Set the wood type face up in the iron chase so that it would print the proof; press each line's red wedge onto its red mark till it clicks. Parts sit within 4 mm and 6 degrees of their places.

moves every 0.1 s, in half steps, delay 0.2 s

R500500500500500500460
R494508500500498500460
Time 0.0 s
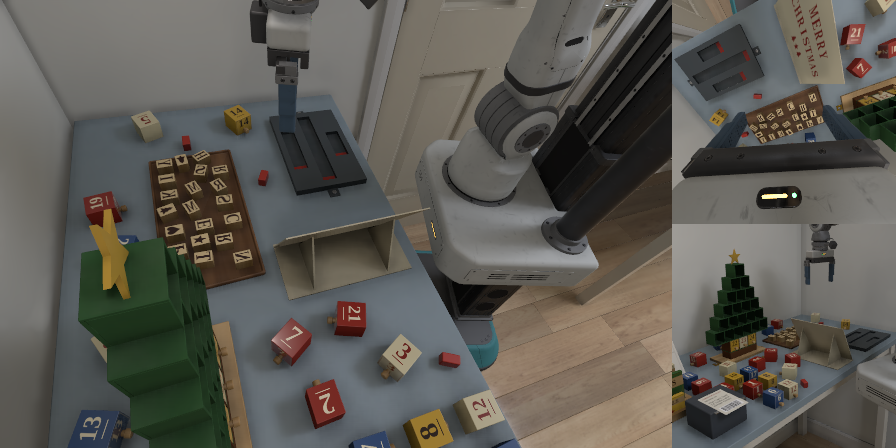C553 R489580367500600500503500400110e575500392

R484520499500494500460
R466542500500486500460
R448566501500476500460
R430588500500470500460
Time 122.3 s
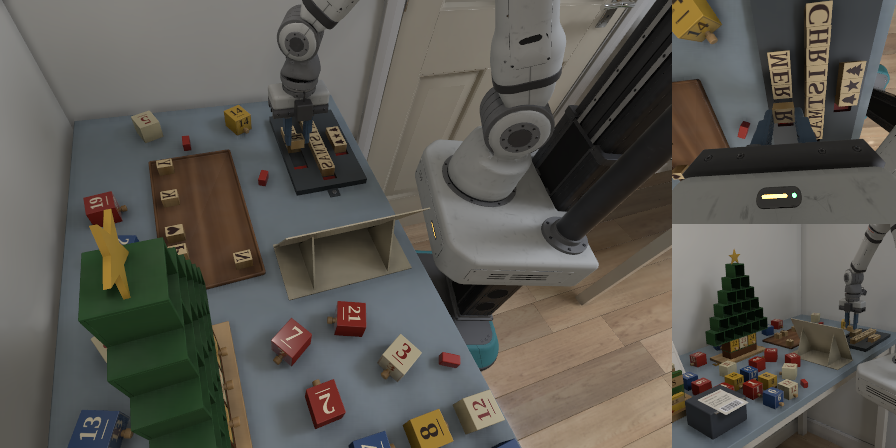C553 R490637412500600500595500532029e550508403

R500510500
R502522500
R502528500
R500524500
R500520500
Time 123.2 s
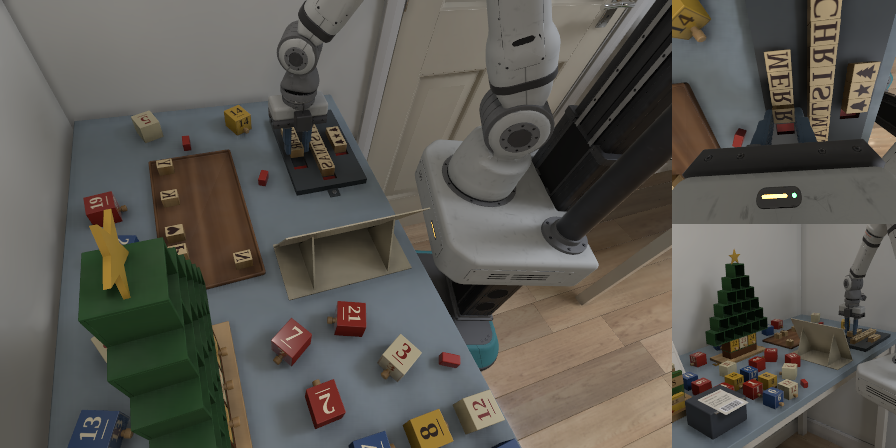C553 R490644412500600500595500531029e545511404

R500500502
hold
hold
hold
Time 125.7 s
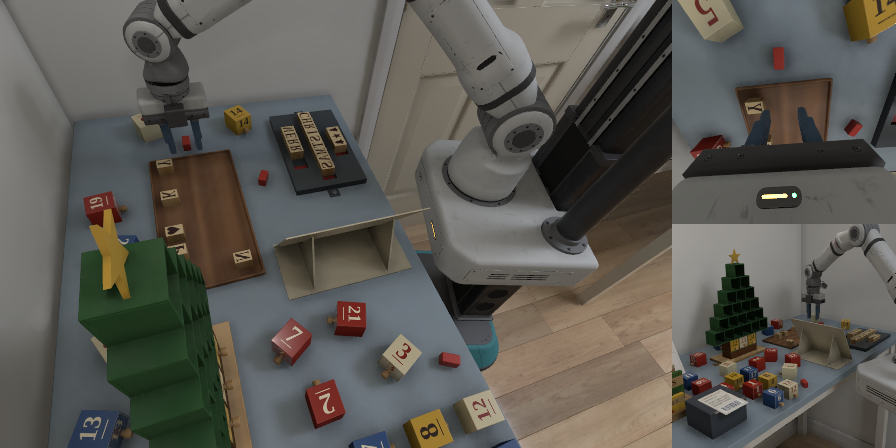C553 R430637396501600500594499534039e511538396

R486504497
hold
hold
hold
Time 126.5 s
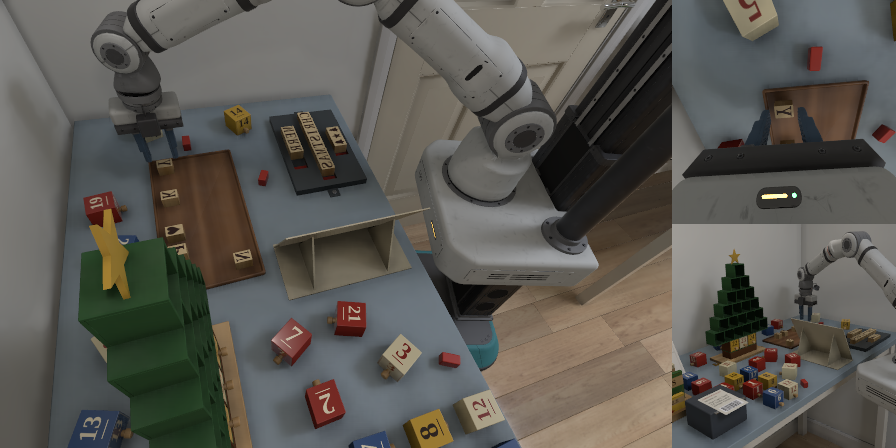C553 R424641395500600500594500534039e508543395

R502518500
R500512500500500500461
hold
hold
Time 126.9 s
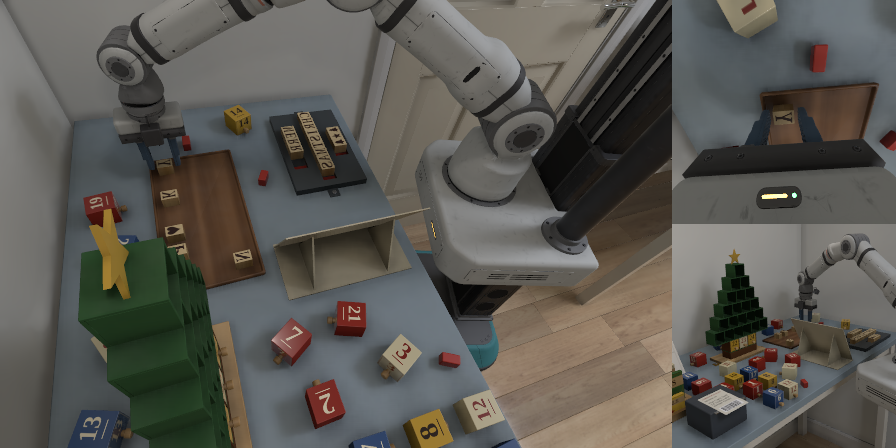C553 R424645394500600500594500534039e507545395

hold
hold
R500492500
R500482500
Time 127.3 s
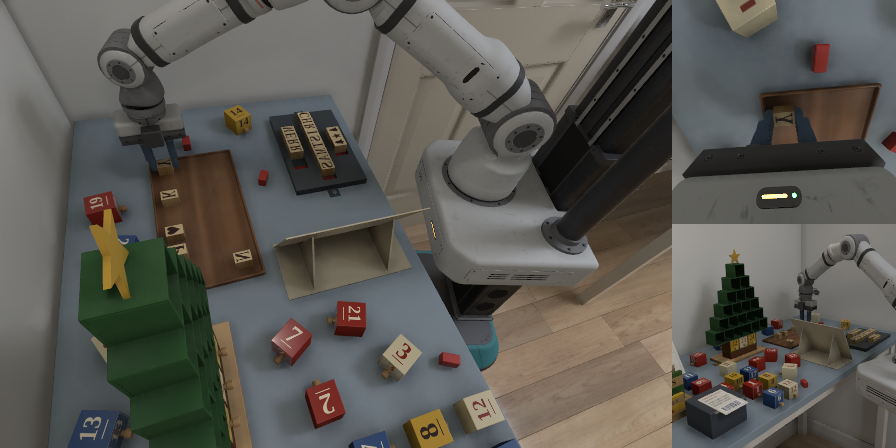C553 R424645394500600500594500534029e507545395

R500464500
R504452502500504500500
R512446503500516500500
R524448505500532500500
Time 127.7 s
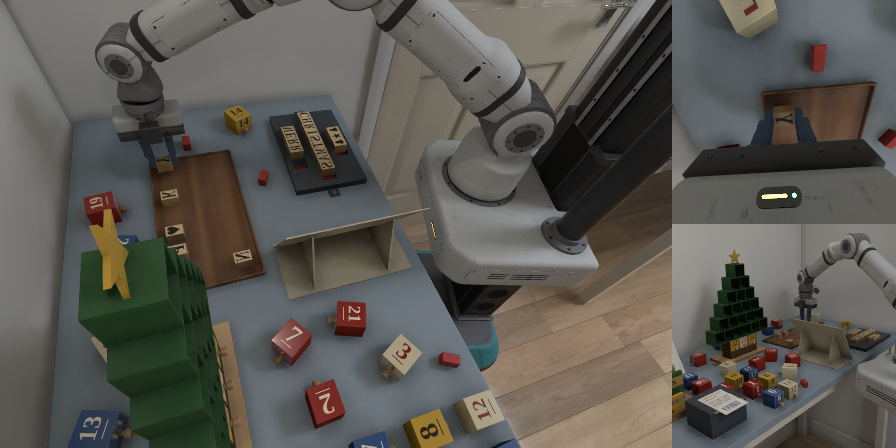C553 R424641394500600500594500534029e509542395

R540460506500556500500
R554474509500578500500
R563488512500592500500
R569496514500598498500
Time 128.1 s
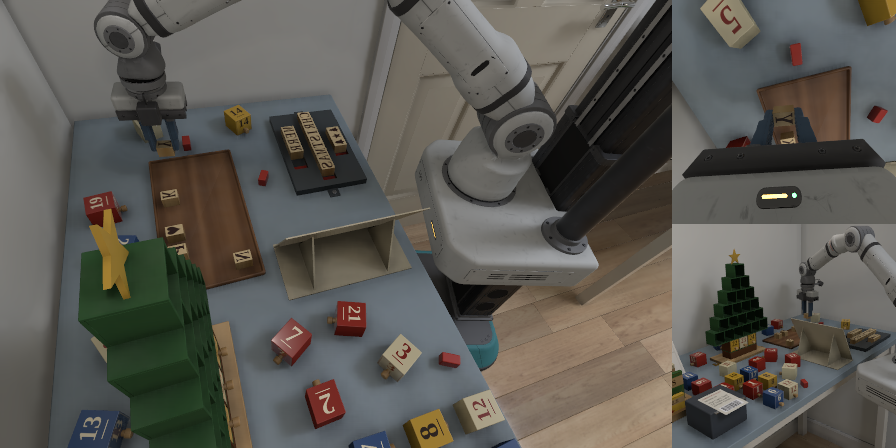C553 R429632395500600500600500505029e515533396

R571500514500600498500
R571500512500602500500
R569498512500602500500
R569498512500602500500
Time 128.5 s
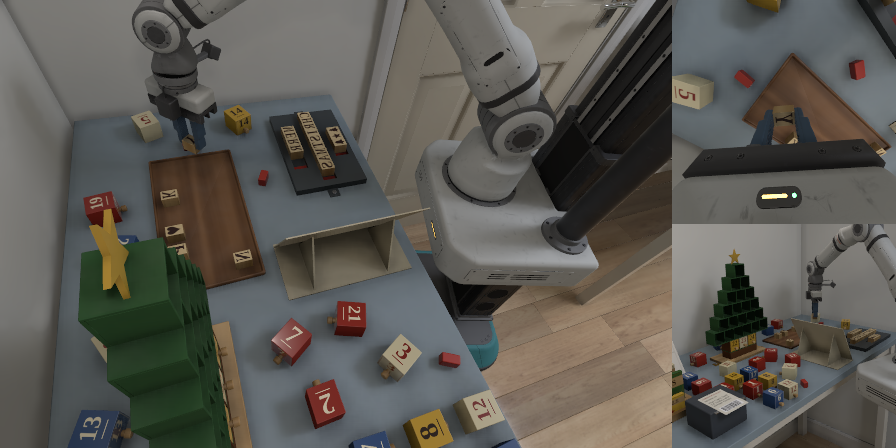C553 R443631398500600500581500441029e525524397

R569500512498602498500
R571500512500602498500
R571498514500602500500
R569498514500602500500
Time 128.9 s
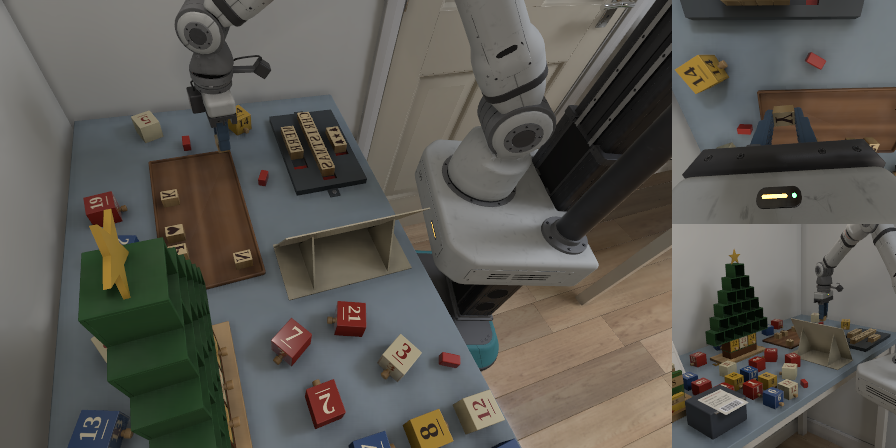C553 R457631400500600500523500403029e533517398

R569500512500602500500
R569502512500600498500
R571508512500600500500
R571512514500596500500
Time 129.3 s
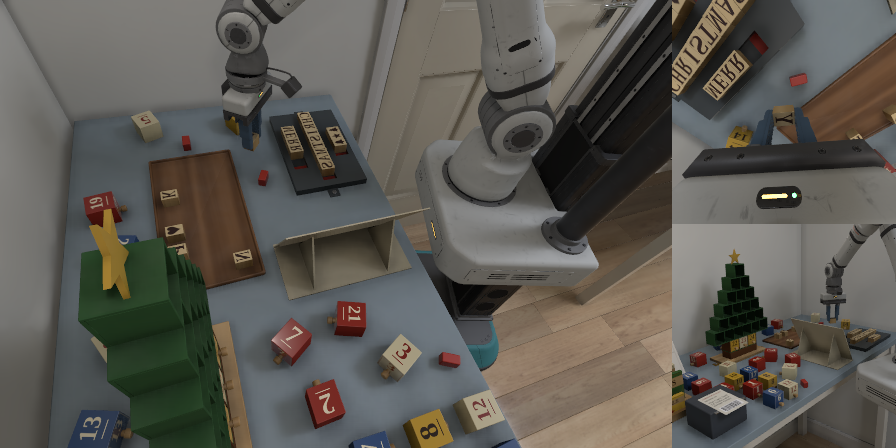C553 R471631403500600500454500411029e543511399

R569520514500584500500
R565522512500566500500
R554520509500542500500
R538512506500520500500
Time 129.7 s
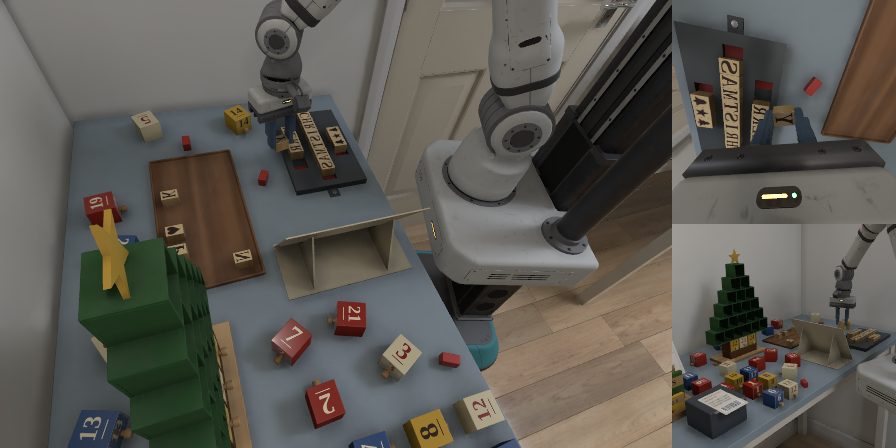C553 R485634405500600500411500455029e550508400

R518508503
R506502500500502498500
R500500500
R500500500500500500500
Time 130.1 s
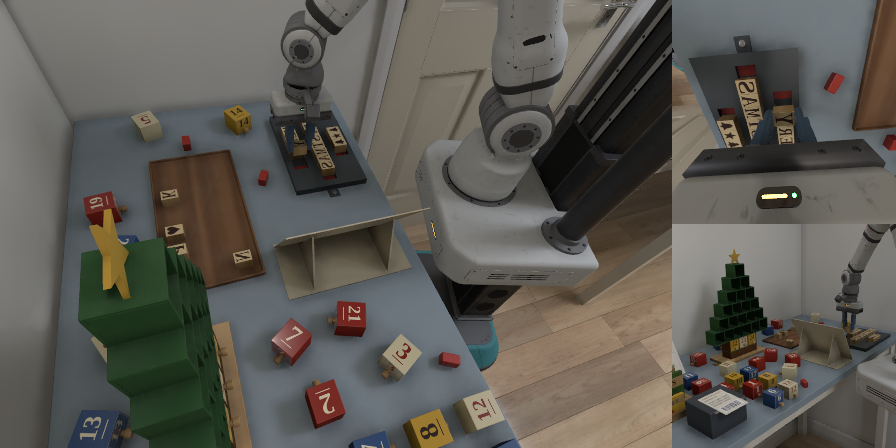C553 R492637407500600500405500468029e552507401

R500500500
hold
R500506500
R500518500
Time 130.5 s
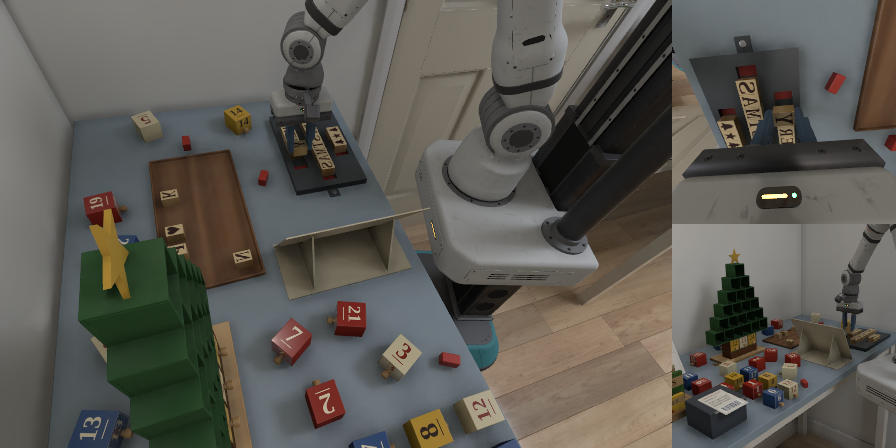C553 R492637407500600500405500468029e552507401

R502526500
R500526500
R500522500
R500520500
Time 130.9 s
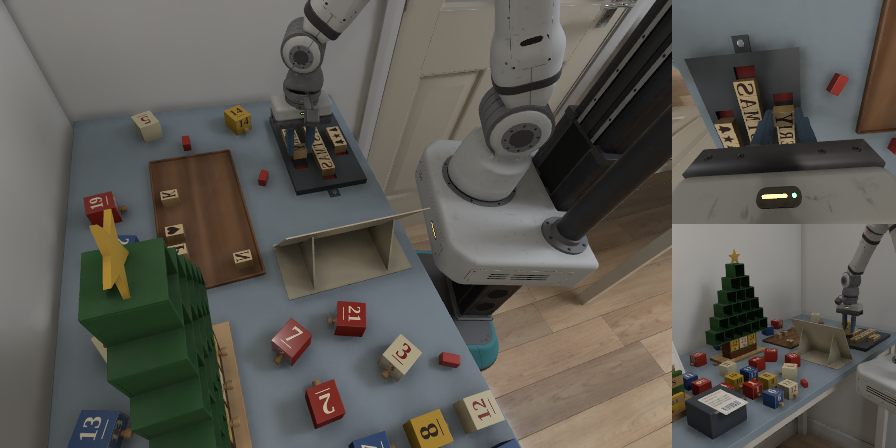C553 R492641406500600500405500468029e548509401

R500516502
R500510504
R498506504
hold
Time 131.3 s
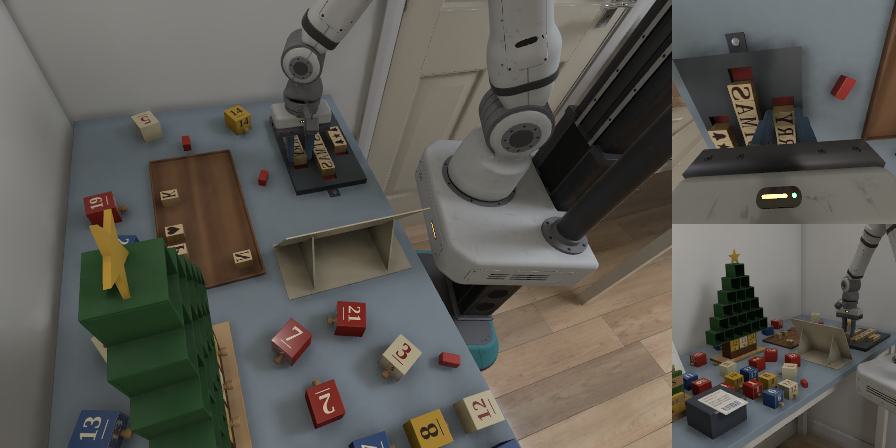C553 R492644407500600500405500468029e545510401

hold
hold
R500500500500500500510
R500500500500500500507
hold
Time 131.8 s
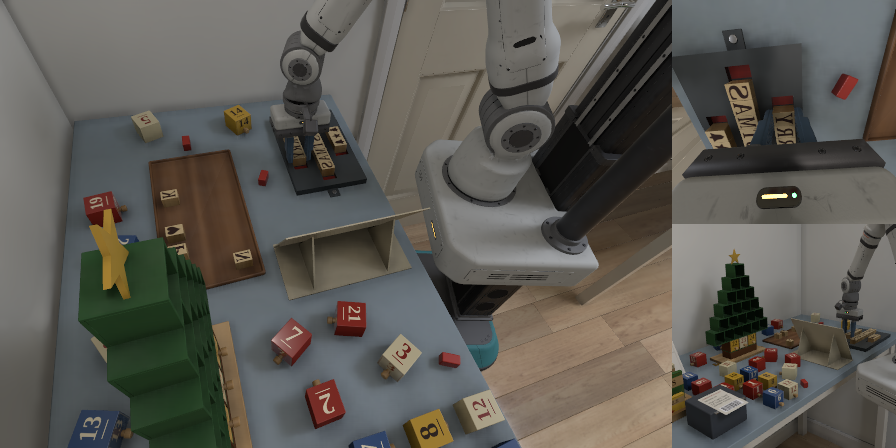C553 R492645407500600500405500468029e545510402

hold
R502498500
R500490500
R500480500500498500500
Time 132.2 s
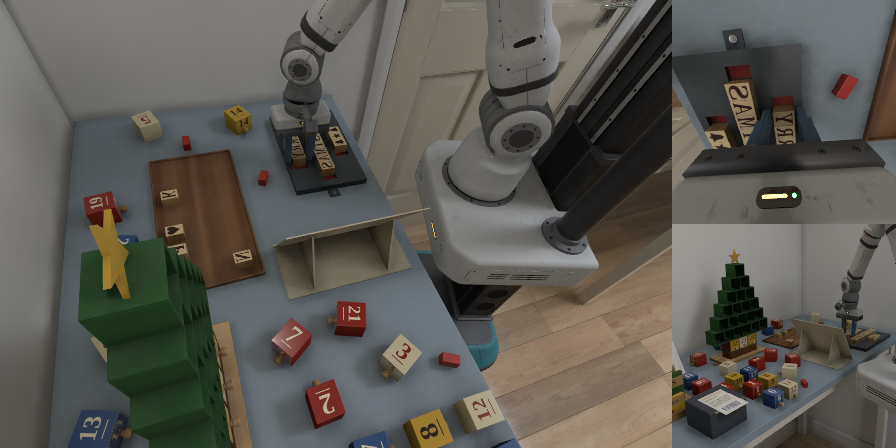C553 R492645407500600500405500468036e545510402

R496464498500492500500
R492452494500480500500
R479454483500456500500
R468466472500432500500
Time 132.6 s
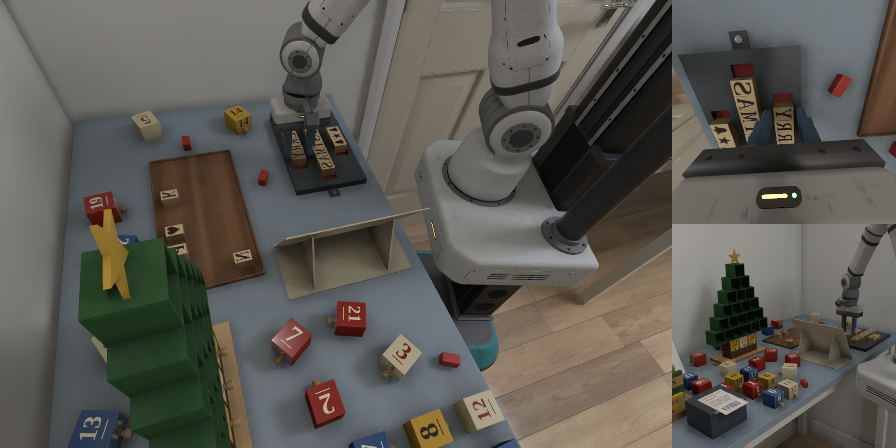C553 R491639407500600500407500463036e550508401

R456482461500412500500
R452494457500400500504
R452506457500400500500
R454512459500410500500
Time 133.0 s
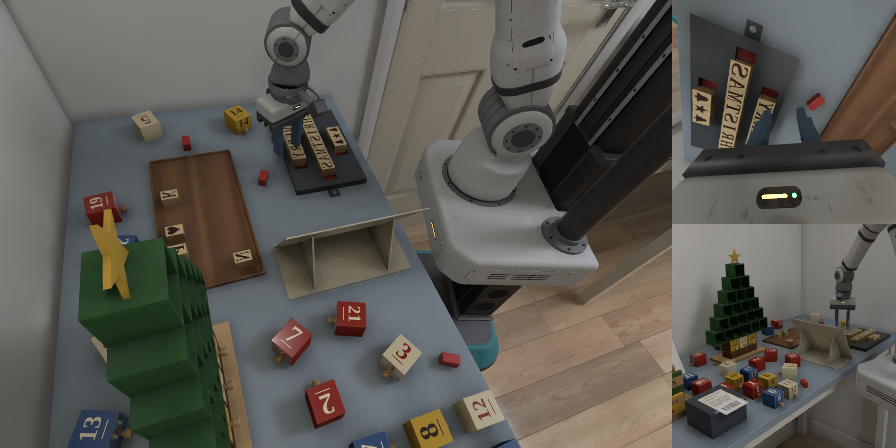C553 R483634400500600500442500419036e548508398

R464512468500436500500
R475510479500460500500
R487504489498480500500
R494502496
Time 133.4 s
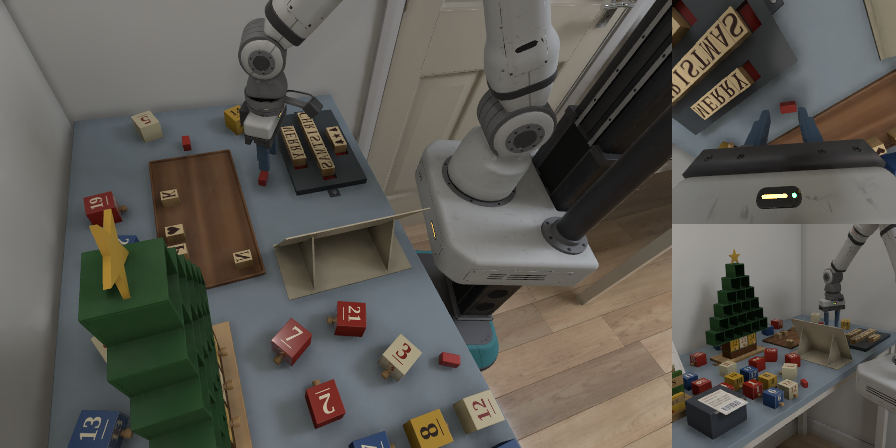C553 R476636393500600500486500401040e542512395

R500500500500500500500
R502500500
hold
hold
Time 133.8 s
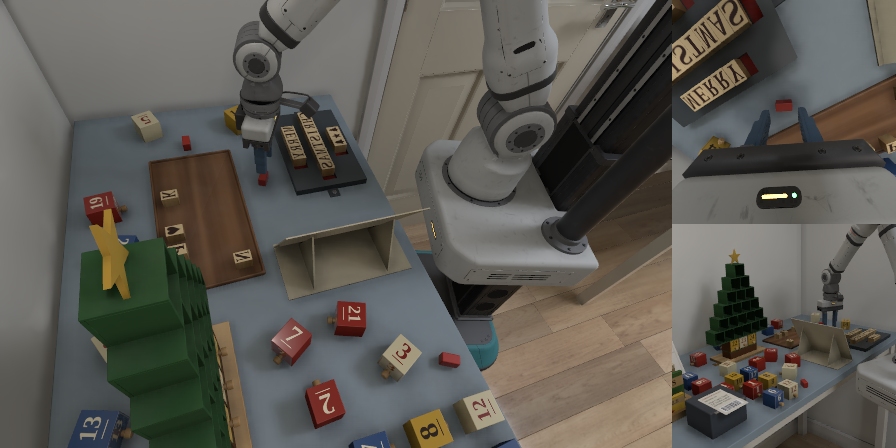C553 R475636392500600500490500401040e541512395

R500514502500502500500
R500528502500504500500
R500536502500504500500
R498534500
R500528500
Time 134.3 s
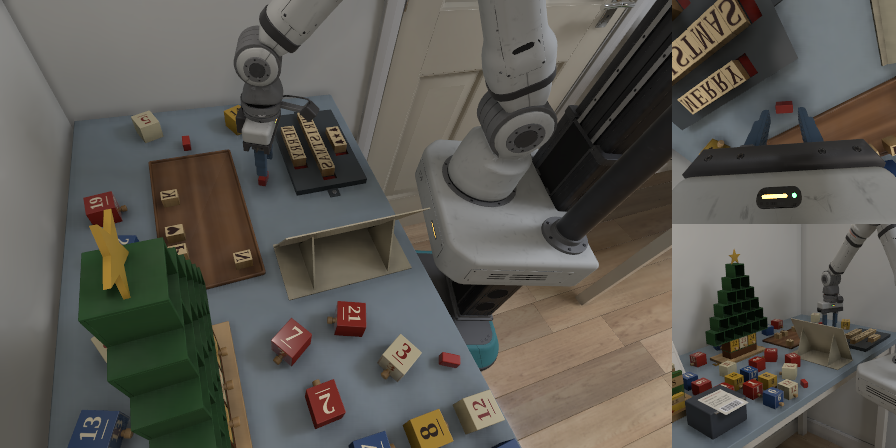C553 R475640393500600500488500401040e538514395

R500524500
R500516500
R500510500500500500460
hold
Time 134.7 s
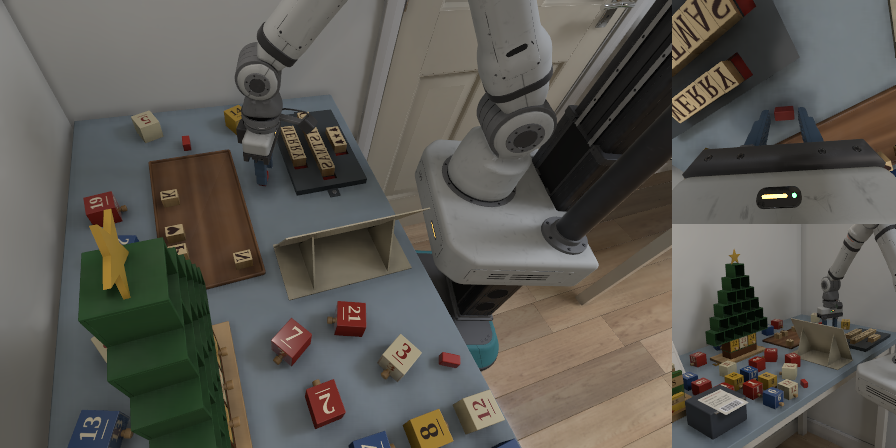C553 R475646393500600500487500401040e535516395

hold
hold
hold
hold
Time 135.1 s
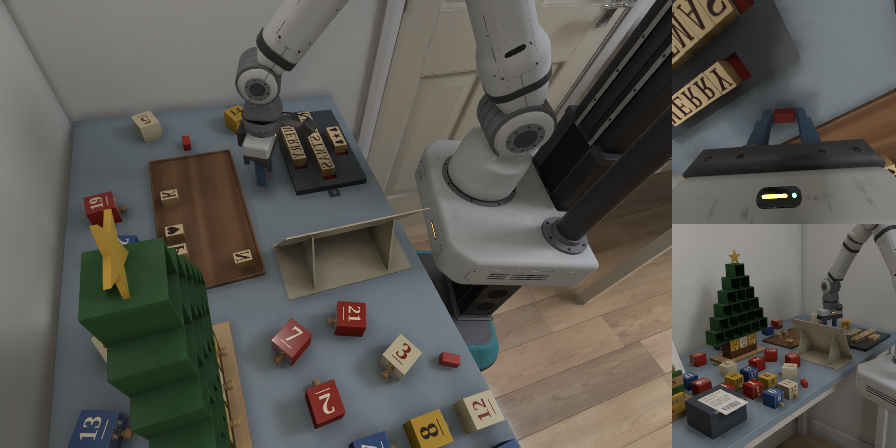C553 R475646393500600500487500401031e534516395

R500498500
R500492500
R500480500
R500462500
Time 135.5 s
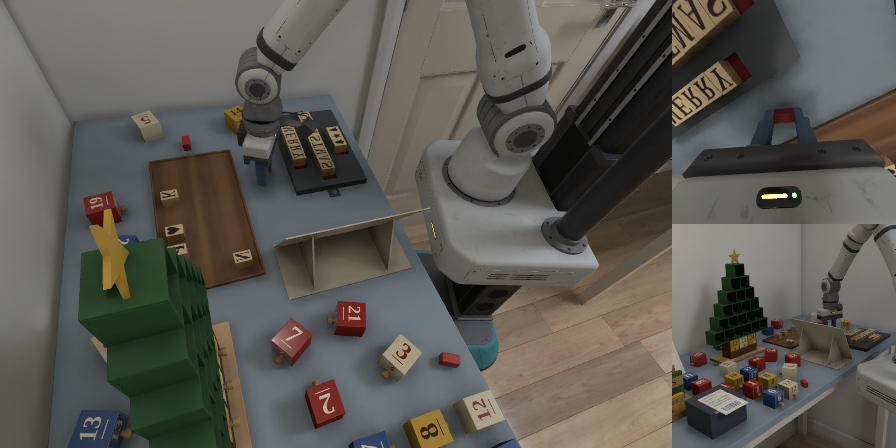C553 R475646393500600500487500401029e535516395

R502448500500502500500
R514442501500514500500
R528446504500530500500
R554460505500554500500
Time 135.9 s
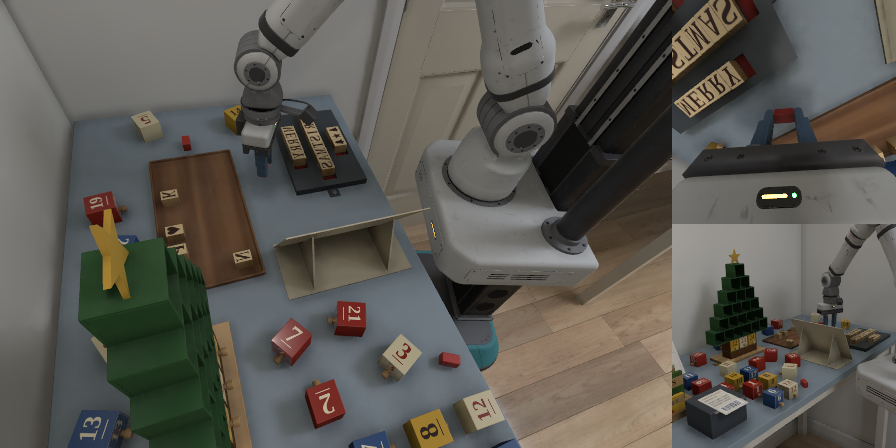C553 R476637393500600500484500401029e541512395

R576476506500574500500
R592494507500592500500
R600508510500598500500
R598522509500592500500
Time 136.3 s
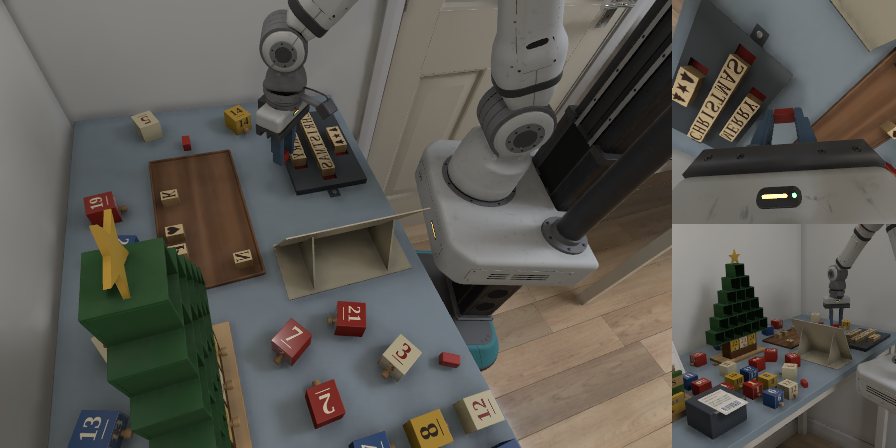C553 R489631394499600500440500420029e554506396

R588526509500578500500
R566522506500554498500
R542516504500532498500
R520508501500514500500
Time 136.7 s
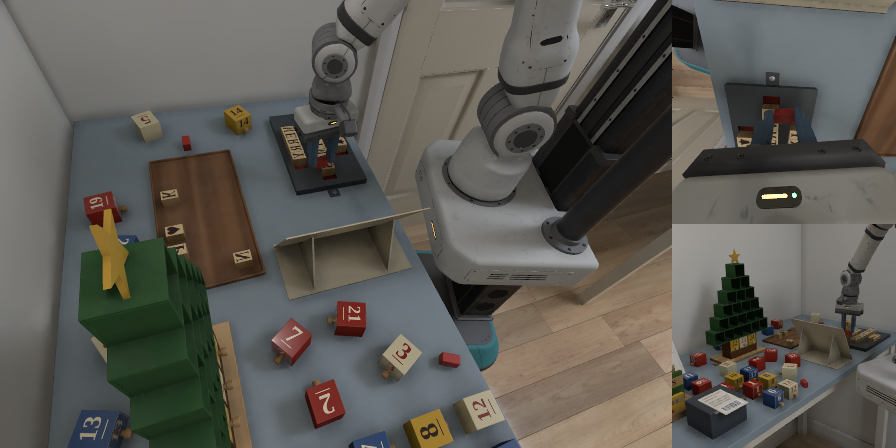C553 R507636396500600500407500462029e563503396

hold
hold
R500500500
hold
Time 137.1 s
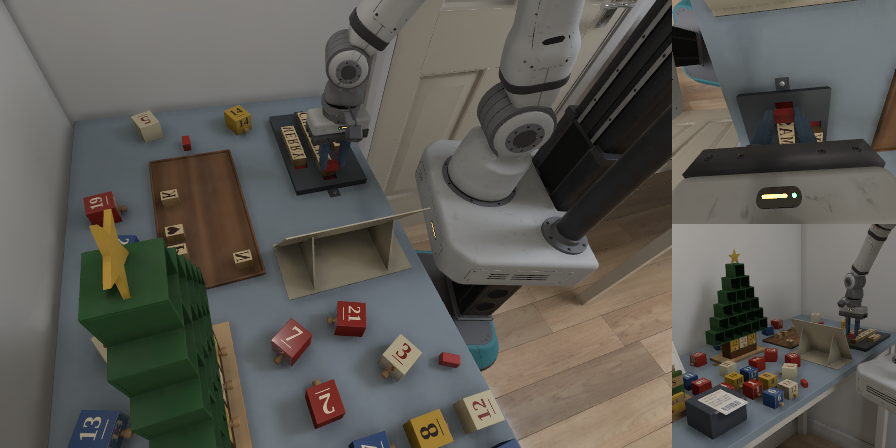C553 R509637396500600500405500468029e564503396

R500506500
R500516502
R500524502
R500526500
R500524500
